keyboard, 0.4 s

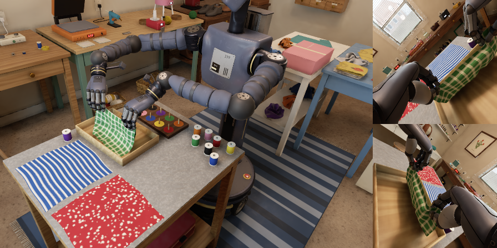R -312 632 942, 2 95 -31, 17 -31 -94, 0, tips 16 45 122, 21 58 125, 4 54 124, -13 52 122, -27 54 109. L -175 630 833, -20 95 -23, 76 30 57, 0, tips 16 -46 121, 21 -58 125, 4 -56 124, -13 -53 122, -28 -55 109. Base. Camera 1525, 4 59 81, 100 -7 0

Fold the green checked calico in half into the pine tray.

R> a10 r29 s14 e3 L> a11 r28 s13
